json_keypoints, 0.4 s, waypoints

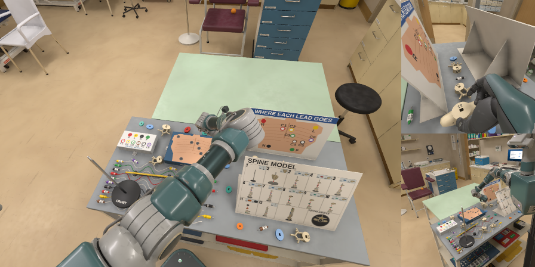R 176 -680 118, -7 -49 -87, -99 15 -1, 32, tips 15 14 124, 15 80 125, 6 43 75, -10 40 66, -21 39 60. Base. Camera -78 -188 969, 41 -41 -82, -74 -67 -5
{"arm": {"points": [183.7, -621.3, 221.8, 201.7, -684.1, 117.8, 150.0, -676.3, 117.3], "thumb": [14.9, 14.1, 124.4], "index": [15.0, 79.5, 125.4], "middle": [6.0, 43.4, 74.7], "ring": [-9.7, 40.2, 66.3], "little": [-20.9, 39.3, 59.7]}, "base": [0.0, 0.0, 0.000]}

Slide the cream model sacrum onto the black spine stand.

{"arm": {"points": [177.3, -629.8, 174.9, 197.2, -691.4, 70.6, 145.4, -685.6, 70.3], "thumb": [15.0, 14.3, 124.4], "index": [15.2, 79.6, 125.8], "middle": [6.0, 43.4, 75.0], "ring": [-9.7, 39.8, 65.6], "little": [-20.6, 39.3, 59.7]}, "base": [-0.2, -0.1, -0.001]}
